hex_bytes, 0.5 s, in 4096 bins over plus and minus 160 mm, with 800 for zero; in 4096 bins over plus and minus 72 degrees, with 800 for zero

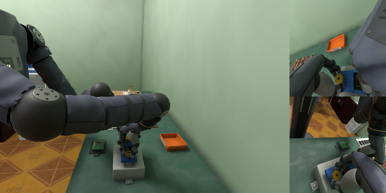R -41 355 610, 0 100 0, -70 0 71, 20, tips 15 29 124, 23 63 125, 7 64 125, -10 43 56, -22 42 51. L -57 355 729, 0 100 0, -80 0 -60, 20, tips 15 -29 124, 23 -64 125, 6 -64 124, -10 -43 56, -22 -42 50. Base. Camera 446, 1 24 97, 100 -4 0

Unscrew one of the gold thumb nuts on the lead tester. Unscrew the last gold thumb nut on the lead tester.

7FD8088038008008EEEE880D74383F80F85481980485D8268008008008008008008077F580A8027FF8F1EDF7D78C784080A7B48157FE7B1822800800800800800800800800800
